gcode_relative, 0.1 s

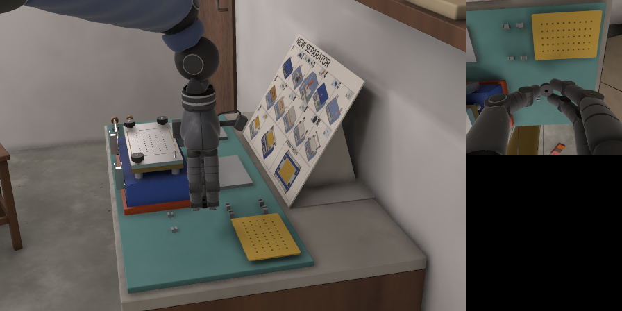R 700 -222 92, 0 0 -100, -7 -100 0, 13, tips 0 -17 176, 15 19 178, -15 17 178. Base. Camera 577 -1286 650, 15 90 -41, 98 -18 -2

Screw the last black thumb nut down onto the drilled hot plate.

G91 G1 X-4.1 Y15.2 Z8.2 A-0.1 B0.0 C7.5 S0.3
